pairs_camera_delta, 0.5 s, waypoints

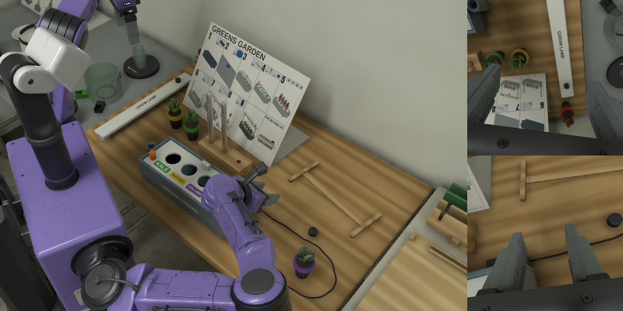R 88 99 1286, 57 4 82, 67 55 -50, 44. L -302 -358 1395, 0 68 73, -46 -65 61, 94. Base. Camera 1133, 0 -68 -73

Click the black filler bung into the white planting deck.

R: position x=+101 y=+66 z=+2 rotation rx=-0.8 ry=+14.8 rz=+16.1 | base forward=+0 left=+0 turn_left=+0.0
